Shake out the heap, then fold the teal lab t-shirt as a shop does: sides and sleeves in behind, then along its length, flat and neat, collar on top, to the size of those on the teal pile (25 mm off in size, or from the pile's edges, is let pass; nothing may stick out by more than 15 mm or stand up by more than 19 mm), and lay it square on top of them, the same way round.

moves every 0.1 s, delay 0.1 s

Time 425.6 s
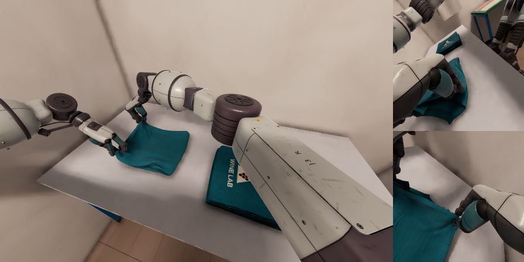C543 R419620398508600498402508520000t521542653i531563655m504557653e524556322 L406620345512599497403513520000t511440648i529452649m505419653e329546258 E509543

R496518501 L495519504500500499500
R496516500 L496518502500500499500
R497516500 L496516501500500499500
R498511501500500501500 L497512501500500499500
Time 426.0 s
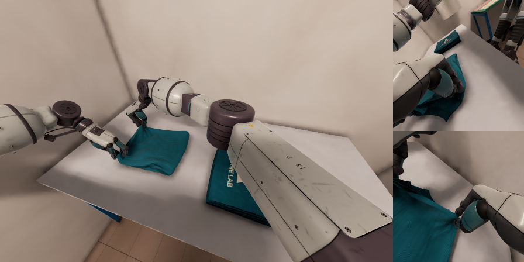C543 R417627399507600498402507519000t521542653i531563655m504557653e521560321 L404628346514599497403514520000t511440648i529452649m505419653e330548260 E509543

R498508500 L498509501
L499505501
hold
R500500500
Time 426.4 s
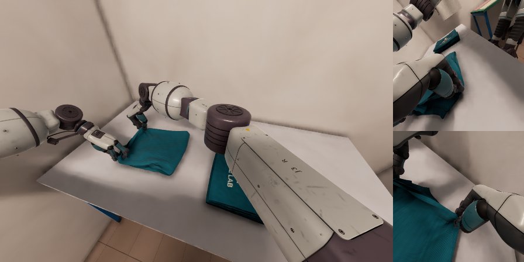C543 R416631399506600498402506520000t521542653i531563655m504557653e519562320 L403631346515599496403516520000t511440648i529452649m505419653e330549260 E509543

hold
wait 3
L500499500500500499500t513483493i500505497m501506498
Lt510500499i501487504m501503499
L500499500t506520504i501473506m500499501
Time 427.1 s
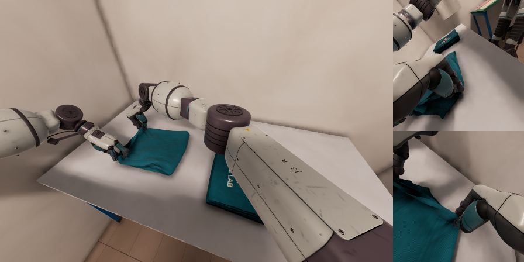C543 R416631399506600499402506520000t521542653i531563655m504557653e519562320 L403631346515599497403516520000t511440648i529452649m505419653e330549260 E509543

L500499500t505526505i501468506m500498501
L500498500t512532506i501468506m500498501
L500498500t511522504i501476502
L500498500t505507501i500491500
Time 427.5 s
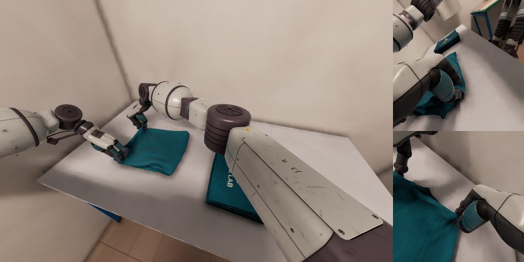C543 R416631399506600498402506520000t521542653i531563655m504557653e519562320 L403631346516599497403516520022t517462652i530423654m506417654e330549260 E509543

L500498500t500498500i500498500
L500498500i500503500
L500498500t499496500i500499500
L500498500t500494499i500499500m500501500
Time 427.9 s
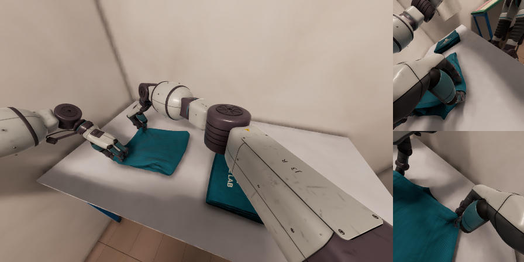C543 R416631399506600499402506520000t521542653i531563655m504557653e519562320 L403630346516599497403516520032t522468653i530416654m506416654e330549260 E509543

Lt500491498i500502499m500502499
L500499500t500492498
Lt499504501i500502501m500500501
Li500500501m500499501
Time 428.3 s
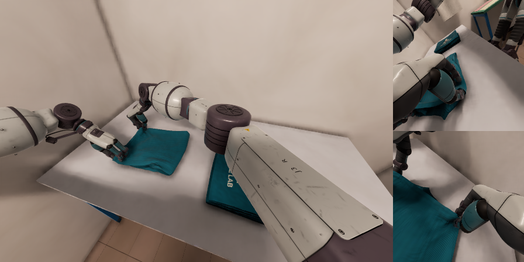C543 R416631399506600499402506520000t521542653i531563655m504557653e519562320 L403629346516599497403516520023t522460652i530417653m506418654e330549260 E509543

hold
hold
hold
hold
L499497500t501502500i500498500m500498500
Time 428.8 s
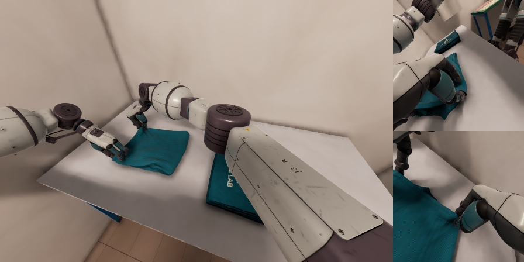C543 R416631399506600498402506520000t521542653i531563655m504557653e519562320 L403629346516599497403516520029t521467653i530417655m506417655e330549260 E509543

L499495500500500501500t501506500i500495500m500495500
L499491500t500509500i500492500m500491500
L499489500500499501500t500511500i500490500m500490500
L499487501501499502500i500492500m500492500
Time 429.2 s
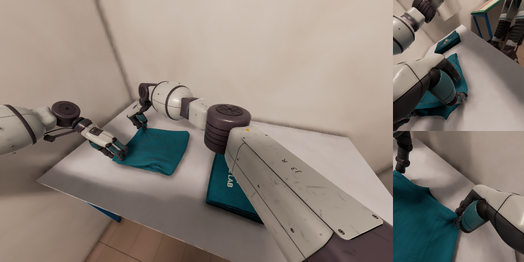C543 R416631399506600498402506520000t521542653i531563655m504557653e519562320 L403627346515599497403515520043t521474653i530411655m506410655e330548259 E509543

L500487503
L502489506500500503500
L504493509500500504500
L505495508501500503500
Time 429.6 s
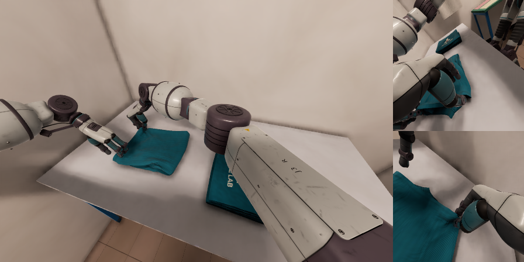C542 R416630399506600499402506520000t521542653i531563655m504557653e519562320 L403622348511599498403511519055t521479653i530404655m506404655e330547259 E509543

L504497506501500502500
hold
hold
L500500500
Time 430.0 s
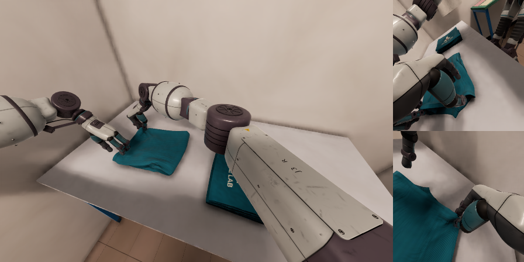C543 R416630399506600498402506520000t521542653i531563655m504557653e519562320 L404621350509600498402509519055t521480653i530404655m506404655e330548261 E509543

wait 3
L499502501
L498504503
L496506505
L495508506500499501500e502499506
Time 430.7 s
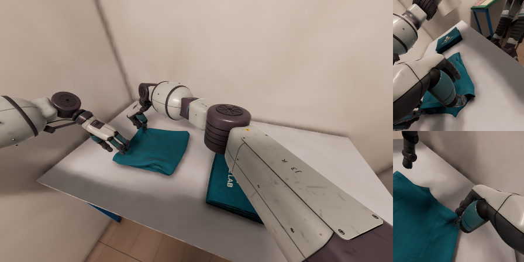C543 R416630399506600499402506520000t521542653i531563655m504557653e519562320 L404621351509600498402509519055t521480653i530404655m506404655e331548262 E509543

L495510505
L497511504
L499514502
L500514501
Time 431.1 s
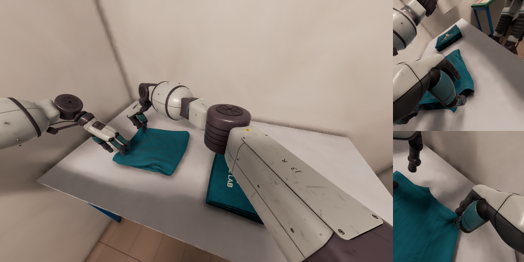C543 R416631399506600498402506520000t521542653i531563655m504557653e519562320 L402625353508600498402508519055t521480653i530404655m506404655e331549263 E509543

L500514500
L500512500
L500509500
L500507500
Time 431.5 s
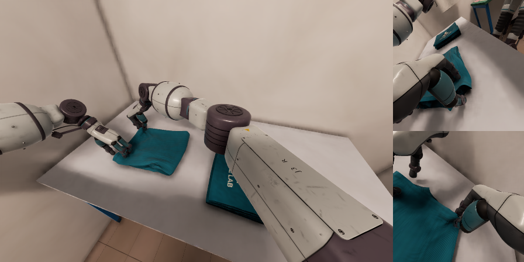C543 R416631399506600498402506520000t521542653i531563655m504557653e519562320 L402631353508600498402508518055t521480653i530404655m506404655e332550265 E509543

hold
hold
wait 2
L501502500
L501503500
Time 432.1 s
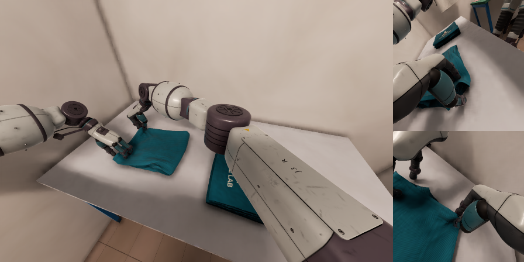C543 R416631399506600499402506520000t521542653i531563655m504557653e519562320 L402633353508600499402508519055t521480653i530404655m506404655e332551265 E509543

L500503500
L500503500
Lm500499500
hold
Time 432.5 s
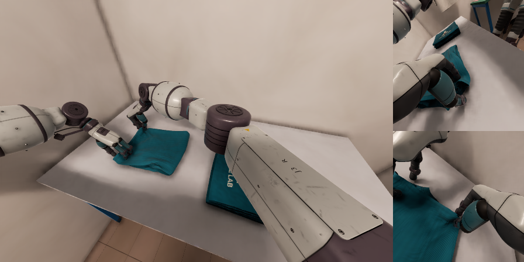C543 R416631399506600499402506520000t521542653i531563655m504557653e519562320 L402633353508600499402508519055t521480653i530404654m506405654e332551265 E509543

L500503500
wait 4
Lm500498501
hold
hold
Li499499501
hold
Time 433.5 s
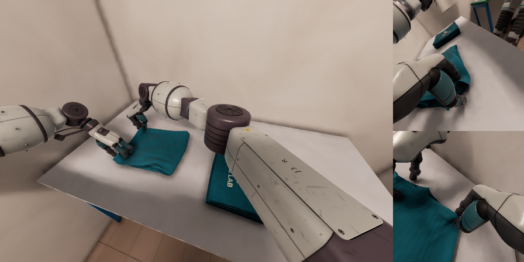C543 R416631399506600499402506520000t521542653i531563655m504557653e519562320 L402634353509600499402509518055t521480653i529405655m506404654e332551265 E509543

Lm499498502
Li500499500
hold
L500503500m500498501
hold
Li501499500
Li501499499m500498500
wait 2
Lt500497500i500501500m500501500
L500503500499500499500t500495500i500504501m500504501
Lt500495500m500505501
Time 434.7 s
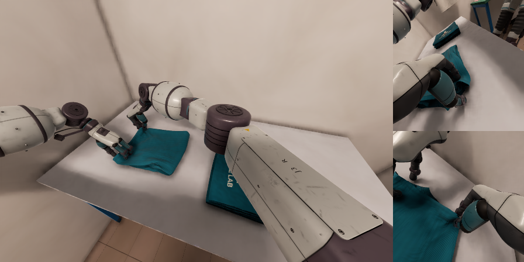C543 R416631399506600499402506520000t521542653i531563655m504557653e519562320 L402634353509600499402509518055t521479653i530404654m506404654e332551265 E509543

L499502500499500499500t500495500i500504500m500505500
Lt500496500i500506500m500506500
L499503500500500500500t500496500i500506500m500506500
L499503500500500500500t500496500i500505500m500505500
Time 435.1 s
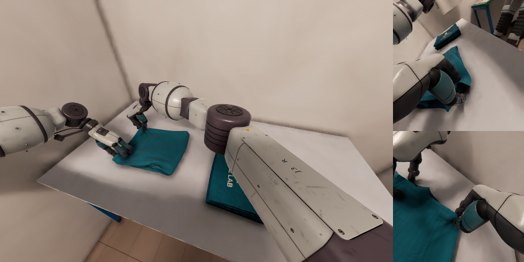C543 R416631399506600499402506520000t521542653i531563655m504557653e519562320 L402634353511599498402511519044t522474653i530409655m506409655e332551265 E509543

L498503501500500499500t500496500i500506500m500505500
L498503501t500495500i500506500m500505500
Lt500495500i500506500m500505500
L499504500499499500500t500495500i500507500m500505500
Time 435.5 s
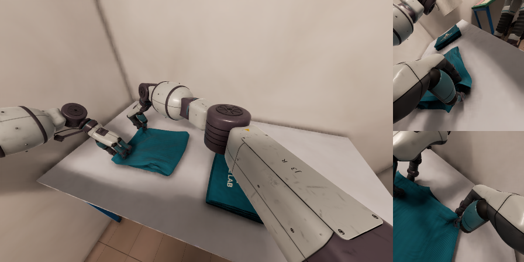C542 R416630399506600499402506520000t521542653i531563655m504557653e519562320 L402634353513599498403513519035t522469654i530414655m506414655e332551265 E509543

L499504500499499499500t500495500i500507500m500505500
Lt499495500i500508499m500505500
L498504500500500499500t499495500i500509499m500505500
L498504501500500499500t500495500i500508499m500505500
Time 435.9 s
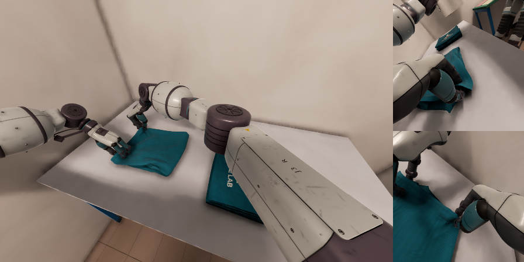C542 R416630399506600499402506520000t521542653i531563655m504557653e519562320 L402634353514599497403515518024t522464654i530420655m506418655e332551265 E509543

L498504501499500499500t500494500i500507500m500505500
L498504500499500499500t500494499i500502499m500505500
L498504500499500498500t500493499m500501500
L498504500499500498500t500493499
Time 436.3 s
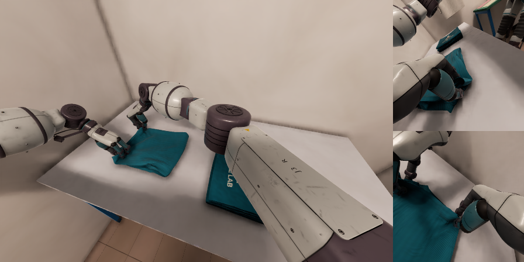C542 R416630399506600499402506520000t521542653i531563655m504557653e519562320 L402633353517599497403517518015t521459654i530425656m506422655e332552265 E509543

hold
L499504500500500500500t501494500i500501500
L499504500500500500500t501493498i500505499m500503499
Lt503480492i500514495m501508497
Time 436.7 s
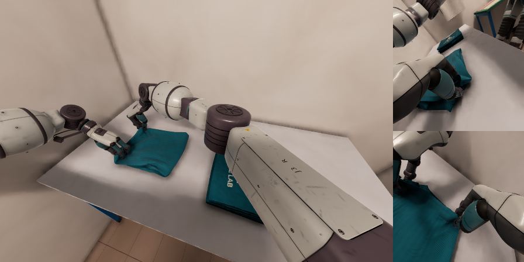C543 R416631399506600499402506520000t521542653i531563655m504557653e519562320 L402634353519598497404520518013t521456654i530424655m506421655e332552265 E509543

Lt505468486i499523491m501513495
L499503500t505468485i499523491m501514495
hold
hold
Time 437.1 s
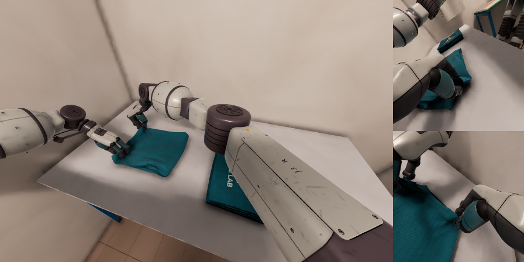C543 R416631399506600499402506520000t521542653i531563655m504557653e519562320 L402634353520598497404520518003t520450652i529427654m506425654e332552265 E509543

Lm500510496
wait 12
R500498500 L500500500
R500495500 L500496500500500501500
R501491500501501500500 L500492499500500502500
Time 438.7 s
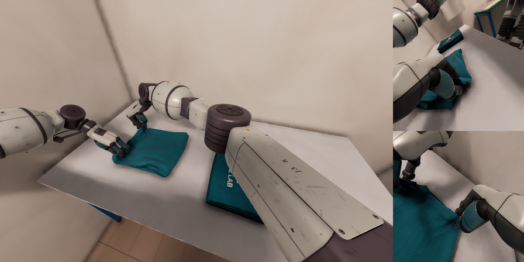C543 R416630399506600499402506520000t521542653i531563655m504557653e519562320 L402633353519598496404520518003t520449652i529427654m506426654e332552265 E509543

R501489500 L501487499500499503500i500522491
R503486499 L502484499500499503500
R504485499 L504482499500500502500
R505485500 L504482498500500502500
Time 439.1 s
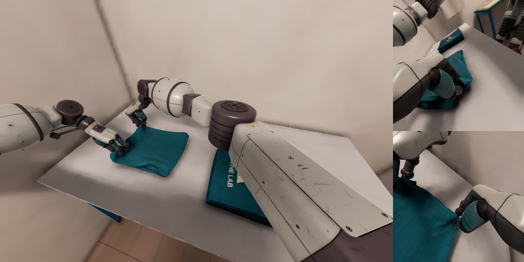C543 R417625399506600500402506521000t521542653i531563655m504557653e522560321 L403628352516599497403516517002t521449652i531427654m506426654e332550264 E509543

R504485500 L505481498500500502500
R504485499 L506481498m501510496
R505485499e508489504 L506482497500500501500
R505486500 L505484497
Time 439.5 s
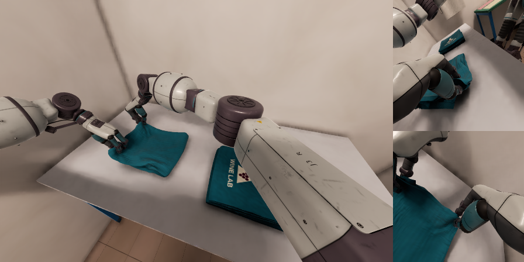C543 R419619398506600499402506520000t521542653i531563655m504557653e526557323 L405620352514599497403514517002t521449652i531428654m506426654e331549263 E509543

R504487500 L505486498500500501500
R503491500499500500500 L504489499500501501500
R502493500 L503492499
L501496500500500500500
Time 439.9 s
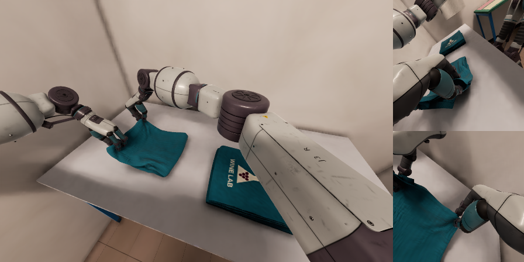C543 R420614398506600499402506520000t521542653i531563655m504557653e528554324 L407615351512599497402512518002t521449652i531428654m506426654e331547262 E509543

L500498500
hold
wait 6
R503495499 L503496499500500501500
R506489498 L506490498
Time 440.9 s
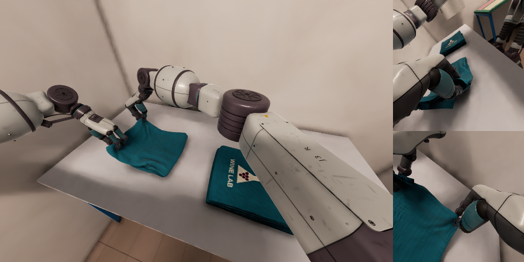C543 R420613398506600499402506520000t521542653i531563655m504557653e529553324 L407614351512599497402512518002t521449652i531428654m506426654e331547262 E509543

R510482498 L509482497501501501500
R512478497500500501500 L512477496
R514474496e523485503 L514473496500501501500
R516471496500500501500 L515471496500501501500
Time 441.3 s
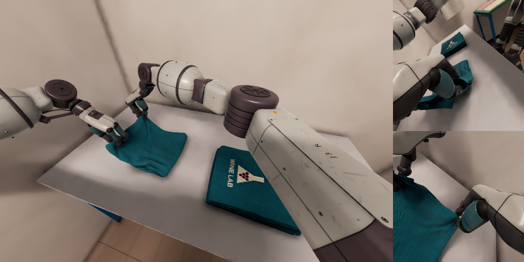C543 R424607397505600499402506520000t521542653i531563655m504557653e534550325 L410608350511599498402511519002t521449652i531428654m506426654e330546261 E509543

R516469496500500501500 L516470496500502501500
R517470495500500501500 L516471495500502502500
R518470495500501501500 L517471495
R519472495e525485500 L518472494500501501500e503494506
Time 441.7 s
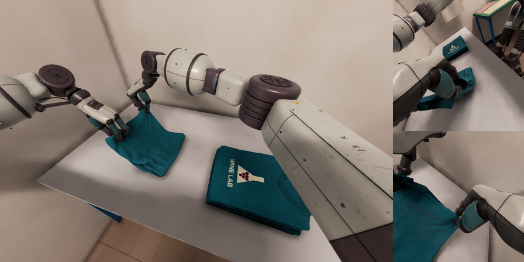C543 R430595395504600500402504521000t521542653i531563655m504557653e544544326 L417596348508600498403509521002t521449652i531428654m506426654e331545263 E509543

R521474494499501501500e525485500 L521473494500501501500
R523475493e528487498 L523475493500501502500
R524477492500500501500e529490498 L524477493500501502500
R524476493500501501500e530489496 L524476493500501502500
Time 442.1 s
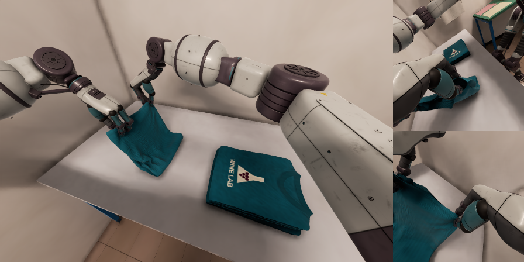C543 R439584393503600500403503522000t521542653i531563655m504557653e556539326 L425585345506600498403506522002t521449652i531428654m506426654e332543267 E509543

R524477493500501501500e528490496 L524477492500501501500
R524476493e527490495 L524476493500501501500
R524477492499501501500e526490495 L524477493500501501500
R525477492 L524477493501501502500
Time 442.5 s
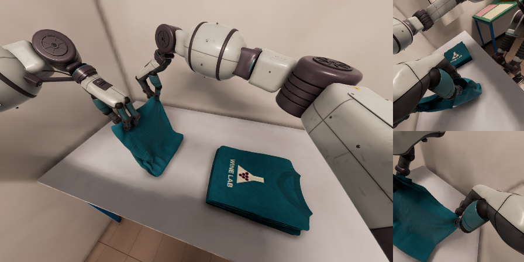C543 R449575390501600501403501523000t521542653i531563655m504557653e567534324 L435575342504600499403504523002t521449652i531428654m506426654e335543273 E509543

R526478492500501501500 L525478492
R527481491 L526481490500501502500
R528482490500501501500 L527482490
R528482490e530492490 L528482490500501502500
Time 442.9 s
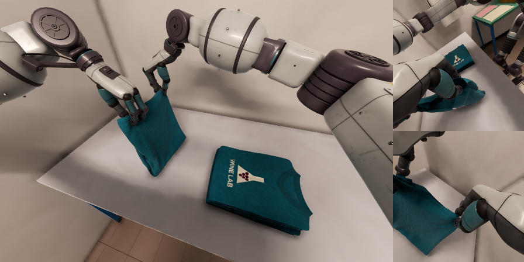C543 R459566387500600501403499525000t521542653i531563655m504557653e579531322 L445566339501600500403501524002t521449652i531428654m506426654e338541280 E509543

R528482490499501501500e528491490 L528481491500501502500
R527481490499501501500e526493490 L528482490
R527481490500501502500e527494489 L527481490501501501500
R528483490 L527482489501501502500
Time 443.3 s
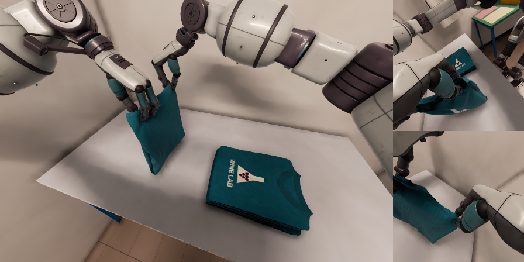C543 R471558382498600501404498526000t521542653i531563655m504557653e591528317 L456558335498600500403498526002t521449652i531428654m506426654e344539289 E509543

R528481488500500501500 L527481489e517490522
R527482487500501501500 L527483487500502502500e518488522
R526482486500501502500 L526483486e516487519
R525482485500501502500 L525482485500501502500
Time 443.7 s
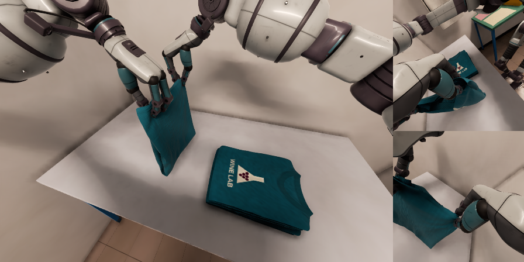C543 R482551377496600502404495527000t521542653i531563655m504557653e602526312 L467551330495600501404495527002t521450652i531428654m506426654e351535298 E509543

R526483484500501502500 L525482485501501502500
R525482484500501502500 L525482485
R524485486e522495485 L523484485500501501500
R521486488500501502500 L521486487500501502500
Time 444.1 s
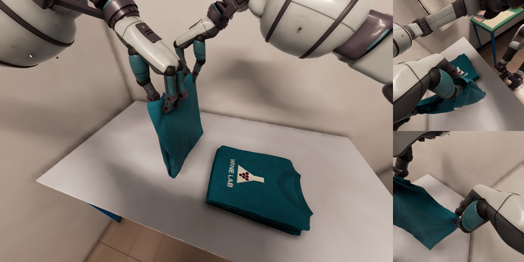C543 R492543371493600503405492529000t521542653i531563655m504557653e613525306 L478543324493600503405492529002t521450652i531428654m506426654e358530306 E509543

R516488490 L516489490
R512493493 L512493493
R505496496 L505496497
L501498499
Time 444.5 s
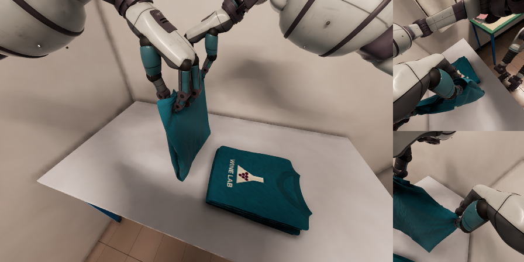C543 R499539367491600504405490530000t521542653i531563655m504557653e619525301 L484540320490599503405490529002t521450652i531428654m506426654e364527311 E509543

R499500500 L499499500500500500500
hold
L500500500
hold
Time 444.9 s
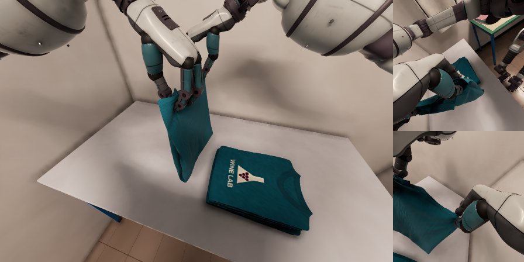C543 R500539367491600503405490530000t521542653i531563655m504557653e620525301 L485539319491600503405490529002t521450652i531428654m506426654e365526312 E509543

R500499500 L500500500
R500499500
hold
hold
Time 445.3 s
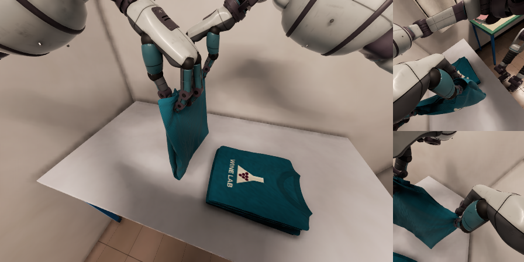C543 R500539367491600503405490530000t521542653i531563655m504557653e620525301 L485539319491600503405490529002t521450652i531428654m506426654e365526312 E509543

Lm500510496
hold
hold
hold
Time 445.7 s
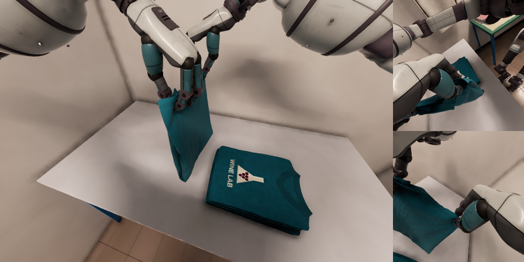C543 R500539367491600503405490530000t521542653i531563655m504557653e620525301 L485539319491600503405490529002t521450652i531428654m506427654e365526312 E509543

hold
hold
hold
hold
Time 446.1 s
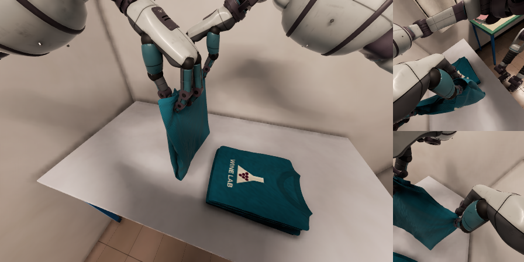C543 R500539367491600503405491530000t521542653i531563655m504557653e620525301 L485539319491600503405490529002t521450652i531428654m506427654e365526312 E509543

hold
hold
hold
hold
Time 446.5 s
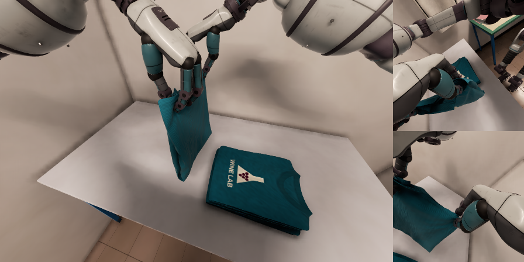C543 R500539367491600503405491530000t521542653i531563655m504557653e620525301 L485539319491600503405490529002t521450652i531428654m506427654e365526312 E509543

hold
hold
hold
hold
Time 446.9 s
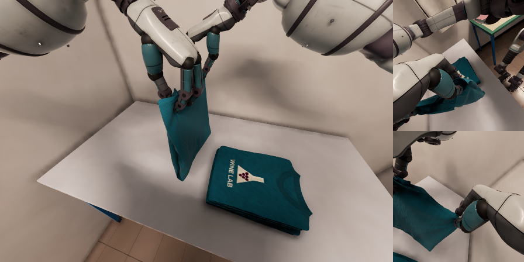C543 R500539367491600503405491530000t521542653i531563655m504557653e620525301 L485539319491600503405490529002t521450652i531428654m506427654e365526312 E509543

hold
hold
hold
hold
hold
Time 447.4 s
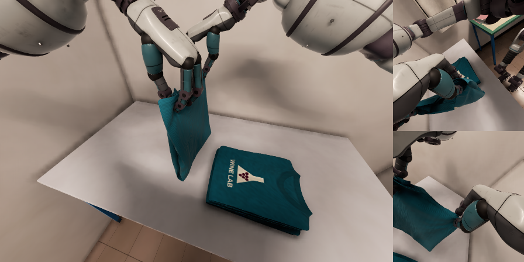C543 R500539367491600503405491530000t521542653i531563655m504557653e620525301 L485539319491600503405490529002t521450652i531428654m506427654e365526312 E509543

R502503499 L503503499
R505507497500499500500 L506506497500499500500
R508513495500497501500 L510511495500498500500
R510516494500497501500 L513513493500497500500
R511519494499497500500e512511492 L515517492500497500500
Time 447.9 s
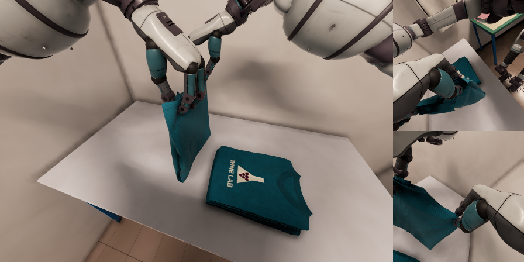C543 R502542366491600503404490528000t521542653i531563655m504557653e622527300 L487541318491600503405490528002t521450652i531428654m506427654e366527313 E509543

R512520493499496500500 L517518491500497500500e508500506
R512522492500496500500 L517519490500497500500
R513521492500496500500 L517517490500497500500
R516518492500497501500 L518517491500497500500
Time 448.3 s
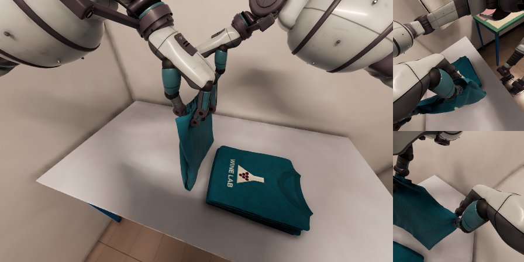C543 R506549362490599503403490523000t521542653i531563655m504557653e626532296 L494548314490599503403489524002t521450652i531428654m506427654e369527315 E509543

R520513492500499502500 L519516491500498501500
R523509492500501502500 L522513492500499502500
R525508492500501502500e520508480 L524510492501501503500
R525507492500501503500e521507478 L525508492501502503500
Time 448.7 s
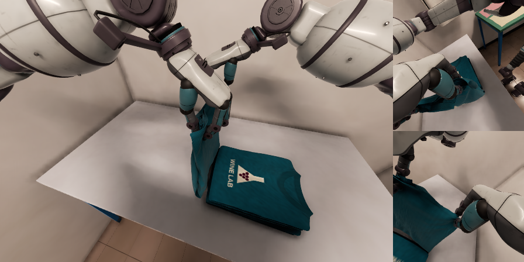C543 R514555359488599503403488521000t521542653i531563655m504557653e633538291 L502555311488599502403488521002t521450652i531428654m506427654e375528320 E509543

R525508492500501503500 L525508492501502503500
R523507493500501503500 L523508492501501503500e528490515
R520506494500501502500 L521507493501501503500e525490513
R516505495500501501500 L516505495501501502500
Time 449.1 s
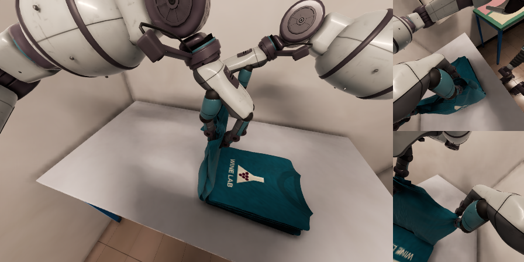C543 R524558356484599504404483523000t521542653i531563655m504557653e641541282 L512558308483598504404483523002t521450652i531428654m506427654e387525327 E509543

R511503496500501501500 L511503496501501501500
L505502498
hold
hold
